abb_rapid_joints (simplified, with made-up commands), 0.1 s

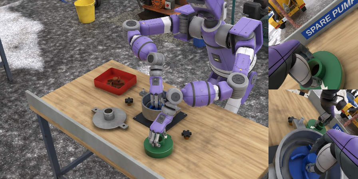R joints 126 36 -101 112 -118 53 -132, 518 -8 91, 0 0 -100, 78 63 0, 27, tips 15 25 125, 22 67 126, 4 66 126, -13 58 122. L joints 105 29 -74 72 48 -65 46, 697 143 53, 0 0 -100, -100 -1 0, 48, tips 14 -15 125, 20 -79 125, 4 -78 126, -13 -71 121. Torso joints 357. Base. Camera 1634 1051 1200, -56 -62 -55, -70 71 -8
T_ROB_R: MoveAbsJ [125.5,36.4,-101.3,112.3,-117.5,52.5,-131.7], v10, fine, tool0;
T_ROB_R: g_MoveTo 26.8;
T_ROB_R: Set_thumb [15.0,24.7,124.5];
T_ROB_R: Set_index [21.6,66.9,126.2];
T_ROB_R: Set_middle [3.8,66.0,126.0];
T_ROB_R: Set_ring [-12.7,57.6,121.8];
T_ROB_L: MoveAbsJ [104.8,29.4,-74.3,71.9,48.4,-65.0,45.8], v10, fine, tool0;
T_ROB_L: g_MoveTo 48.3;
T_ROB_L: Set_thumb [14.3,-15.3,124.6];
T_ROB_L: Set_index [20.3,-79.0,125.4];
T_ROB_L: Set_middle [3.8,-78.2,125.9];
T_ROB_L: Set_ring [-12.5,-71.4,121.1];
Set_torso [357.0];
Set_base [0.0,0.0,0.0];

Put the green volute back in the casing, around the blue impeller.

T_ROB_R: MoveAbsJ [125.5,36.4,-101.3,112.4,-117.5,52.5,-131.7], v10, fine, tool0;
T_ROB_R: g_MoveTo 30.5;
T_ROB_R: Set_thumb [14.9,23.1,124.5];
T_ROB_R: Set_index [21.6,69.3,126.2];
T_ROB_R: Set_middle [3.8,67.6,125.9];
T_ROB_R: Set_ring [-12.7,60.3,121.8];
T_ROB_L: MoveAbsJ [104.9,29.5,-74.3,72.2,48.4,-65.2,45.8], v20, fine, tool0;
T_ROB_L: g_MoveTo 33.4;
T_ROB_L: Set_thumb [15.1,-48.4,116.4];
T_ROB_L: Set_index [20.1,-58.4,121.3];
T_ROB_L: Set_middle [4.7,-65.4,122.5];
T_ROB_L: Set_ring [-12.5,-71.9,121.2];
Set_base [-0.1,0.2,0.0];
